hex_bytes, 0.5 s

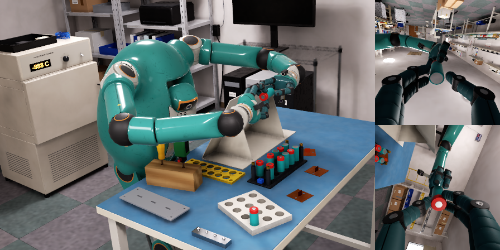R 197 456 1393, 51 0 86, -34 -92 20, 16, tips 0 -17 145, 12 15 146, -12 17 146. L 229 456 1444, -51 -2 -86, 86 5 -51, 27, tips 0 23 146, 12 -21 147, -12 -22 147. Base. Camera 793, -3 35 93, 100 8 0

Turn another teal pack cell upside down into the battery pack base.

800800800800800800FDE8008008008008008008007F17F2800800800800800800FB28007577B08008847C980087C7D2800800800
